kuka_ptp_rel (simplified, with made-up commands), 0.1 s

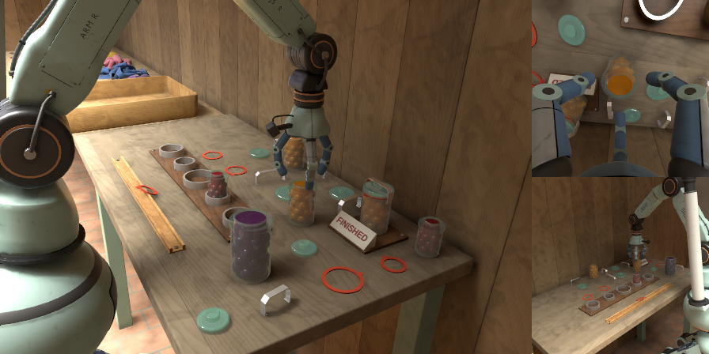R joints 3 19 104 1 47 -71, 456 -29 113, 0 0 -100, 39 92 0, 78, tips 0 -47 147, 41 24 146, -40 23 147. Torso joints 216. Base. Camera -42 -721 491, 46 79 -42, 87 -50 2

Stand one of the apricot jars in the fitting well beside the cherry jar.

PTP_REL {A1 -0.05, A2 0.38, A3 0.56, A4 0.00, A5 -0.95, A6 0.04}
